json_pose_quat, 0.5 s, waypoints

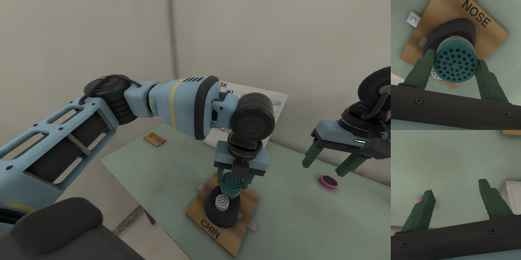R 558 -158 165, 0 -1 -100, -11 99 -1, 64. L 447 43 112, 0 1 -100, 23 -97 -1, 58. Base. Camera 217 40 443, 71 37 -60, 46 -89 0
{"right": {"position": [0.558, -0.158, 0.165], "rotation": [0.002, 0.055, -0.998, 0.003], "gripper": 0.064}, "left": {"position": [0.447, 0.043, 0.112], "rotation": [0.003, -0.993, -0.117, 0.000], "gripper": 0.058}, "base": [0.000, 0.000, 0.000]}

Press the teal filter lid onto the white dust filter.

{"right": {"position": [0.558, -0.158, 0.166]}, "left": {"position": [0.446, 0.043, 0.112], "gripper": 0.073}}
